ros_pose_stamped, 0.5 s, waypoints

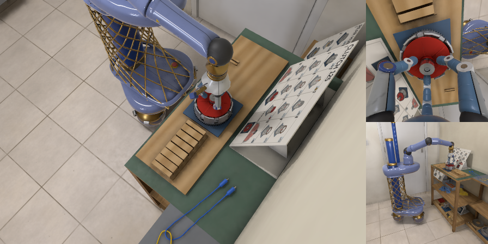R 600 -227 922, -1 -1 -100, -73 68 0, 46, tips 0 -31 147, 27 16 147, -27 16 147. Base. Camera 870 -659 1838, -29 29 -91, 78 63 -5
pose: {position: {x: 0.6004, y: -0.2272, z: 0.9223}, orientation: {x: 0.400, y: -0.917, z: 0.001, w: 0.007}}
gripper: {position: 0.0460}
thumb: {thumb_x: 0.0000, thumb_y: -0.0307, thumb_z: 0.1468}
index: {index_x: 0.0271, index_y: 0.0157, index_z: 0.1470}
middle: {middle_x: -0.0266, middle_y: 0.0158, middle_z: 0.1469}
base: {forward: 0.0000, left: 0.0000, turn_left: 0.000}

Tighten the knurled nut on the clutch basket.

pose: {position: {x: 0.6011, y: -0.2266, z: 0.9224}, orientation: {x: 0.339, y: -0.941, z: 0.001, w: 0.007}}
gripper: {position: 0.0173}
thumb: {thumb_x: 0.0000, thumb_y: -0.0206, thumb_z: 0.1467}
index: {index_x: 0.0189, index_y: 0.0105, index_z: 0.1470}
middle: {middle_x: -0.0186, middle_y: 0.0106, middle_z: 0.1468}
base: {forward: 0.0000, left: 0.0001, turn_left: 0.000}
